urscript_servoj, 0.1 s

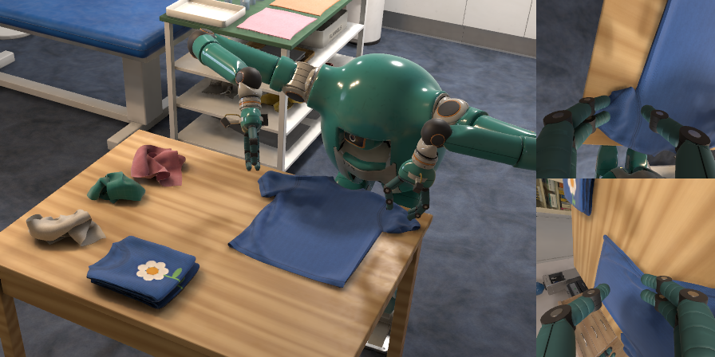R joints -6 108 59 138 -93 51 39, 467 -203 903, 60 39 -70, -60 -36 -72, 40, tips 0 -29 146, 12 28 147, -12 27 147. L joints 102 91 -43 130 -71 86 -8, 420 202 858, 9 -22 -97, 23 -94 24, 40, tips 0 29 146, 12 -28 147, -12 -28 147. Torso joints 276. Base. Camera 1997 579 1978, -75 -36 -55, -45 89 2
servoj([-0.1081, 1.8898, 1.0270, 2.4153, -1.6311, 0.8839, 0.6875]) # right
rq_move(175) # right
set_thumb([0.000, -0.029, 0.146]) # right
set_index([0.012, 0.028, 0.147]) # right
set_middle([-0.012, 0.027, 0.147]) # right
servoj([1.7775, 1.5934, -0.7575, 2.2771, -1.2399, 1.5061, -0.1378]) # left
rq_move(175) # left
set_thumb([0.000, 0.029, 0.146]) # left
set_index([0.012, -0.028, 0.147]) # left
set_middle([-0.012, -0.028, 0.147]) # left
set_torso([0.276])
set_base([0.000, 0.000, 0.0000])

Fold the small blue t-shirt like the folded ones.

rq_move(174) # right
servoj([1.9145, 1.5800, -0.8882, 2.2668, -1.2154, 1.5442, -0.1848]) # left
